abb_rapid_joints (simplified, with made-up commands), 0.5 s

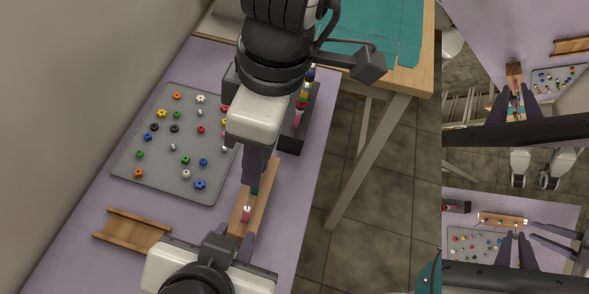R joints 107 38 -87 114 -72 97 -99, 379 -134 191, 0 0 -100, 8 100 0, 14. L joints 108 29 -117 112 -56 27 145, 384 -72 111, -5 -70 -71, 100 -7 -1, 28. Torso joints 304. Base. Camera 355 151 605, 14 -59 -79, -96 -27 3
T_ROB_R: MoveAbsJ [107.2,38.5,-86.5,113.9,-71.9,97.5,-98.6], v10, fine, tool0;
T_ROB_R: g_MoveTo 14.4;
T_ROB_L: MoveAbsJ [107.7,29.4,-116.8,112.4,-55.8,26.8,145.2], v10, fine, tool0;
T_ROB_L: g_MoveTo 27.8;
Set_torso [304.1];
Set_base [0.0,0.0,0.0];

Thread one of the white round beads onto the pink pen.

T_ROB_R: MoveAbsJ [102.2,39.3,-89.4,116.9,-78.0,93.2,-97.6], v100, fine, tool0;
T_ROB_R: g_MoveTo 0.0;
Set_base [-0.1,0.0,0.0];
